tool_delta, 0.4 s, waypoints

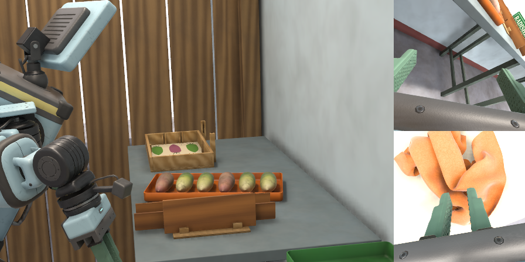R -159 437 937, 36 93 -3, -10 1 -100, 22. L -484 591 1941, 91 27 -32, -12 -56 -82, 110. Base. Camera 585, -1 21 98, 100 5 0

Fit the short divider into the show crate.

R500500500 L500500500 B531565519
